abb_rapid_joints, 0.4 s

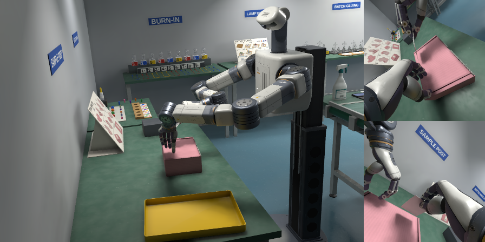R joints 63 26 -87 124 -13 -101 86, 542 -40 1002, 64 -5 -76, 76 -6 65, 0, tips 15 43 124, 22 54 125, 4 53 126, -13 49 121, -27 51 110. L joints 78 32 -83 72 111 -66 -61, 602 95 926, 0 0 -100, 4 100 0, 40, tips 15 -20 124, 21 -74 125, 4 -75 126, -13 -75 122, -27 -77 109. Torso joints 702. Base. Camera 815 1592 1544, -16 -94 -31, -98 19 -7
T_ROB_R: MoveAbsJ [62.7,26.3,-86.7,124.0,-13.4,-101.5,86.4], vmax, fine, tool0;
T_ROB_R: g_MoveTo 0.0;
T_ROB_R: Set_thumb [15.3,42.8,124.3];
T_ROB_R: Set_index [21.6,53.9,124.8];
T_ROB_R: Set_middle [4.5,53.4,125.7];
T_ROB_R: Set_ring [-12.5,48.7,121.1];
T_ROB_R: Set_little [-27.2,51.0,109.6];
T_ROB_L: MoveAbsJ [77.6,31.8,-82.9,71.8,111.5,-66.2,-60.5], vmax, fine, tool0;
T_ROB_L: g_MoveTo 39.7;
T_ROB_L: Set_thumb [14.5,-19.7,124.3];
T_ROB_L: Set_index [21.2,-74.2,125.0];
T_ROB_L: Set_middle [4.3,-74.5,125.5];
T_ROB_L: Set_ring [-12.7,-75.0,122.1];
T_ROB_L: Set_little [-27.5,-77.2,109.1];
Set_torso [701.8];
Set_base [0.0,0.0,0.0];

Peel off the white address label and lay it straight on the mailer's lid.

T_ROB_R: MoveAbsJ [62.6,18.0,-87.5,118.2,-14.3,-103.8,86.4], vmax, fine, tool0;
T_ROB_R: g_MoveTo 0.2;
T_ROB_R: Set_thumb [18.3,54.9,119.3];
T_ROB_R: Set_index [20.8,47.2,122.2];
T_ROB_R: Set_middle [4.7,48.7,123.4];
T_ROB_R: Set_ring [-12.5,48.6,121.1];
T_ROB_R: Set_little [-27.2,50.9,109.6];
T_ROB_L: MoveAbsJ [77.6,31.7,-82.9,71.8,111.4,-66.1,-60.5], vmax, fine, tool0;
T_ROB_L: g_MoveTo 39.8;
T_ROB_L: Set_thumb [14.7,-19.4,124.4];
T_ROB_L: Set_index [21.2,-74.4,125.0];
T_ROB_L: Set_middle [4.3,-74.4,124.8];
T_ROB_L: Set_ring [-12.7,-74.8,122.1];
T_ROB_L: Set_little [-27.5,-77.0,109.1];
